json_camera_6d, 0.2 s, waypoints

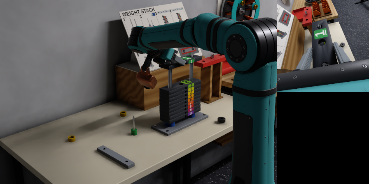R 154 -126 1549, 65 28 71, 66 25 -71, 56. Camera 719, -3 -94 -35
{"arm": {"position": [0.154, -0.126, 1.549], "rotation": [0.376, -0.926, 0.024, 0.660, 0.250, -0.708], "gripper": 0.056}}

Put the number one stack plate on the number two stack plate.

{"arm": {"position": [0.156, -0.128, 1.550], "rotation": [0.374, -0.927, 0.019, 0.660, 0.252, -0.708], "gripper": 0.046}}
